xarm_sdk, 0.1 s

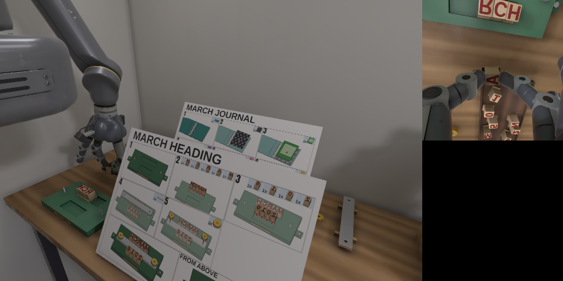R 373 230 884, -1 14 -99, -11 98 14, 17, tips 0 -22 175, 30 99 175, 0 18 178, -30 98 175. Base. Camera -3 -373 1265, 78 47 -42, 52 -85 2
arm.set_servo_cartesian([372.8, 229.8, 884.0, 172.2, 0.1, -173.5])
arm.set_gripper_position(94)
arm.move_thumb(0.0, -21.7, 175.3)
arm.move_index(30.3, 98.9, 175.1)
arm.move_middle(0.0, 18.4, 177.5)
arm.move_ring(-30.3, 98.1, 175.3)
base.move(0.0, 0.0, 0.0)

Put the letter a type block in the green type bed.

arm.set_servo_cartesian([345.3, 216.1, 883.4, 172.2, 0.1, -148.1])
arm.set_gripper_position(13)
arm.move_thumb(0.0, -13.1, 172.2)
arm.move_index(30.3, 98.7, 175.2)
arm.move_middle(0.0, 4.7, 172.2)
arm.move_ring(-30.3, 98.4, 175.2)
base.move(-0.1, 0.0, 0.0)
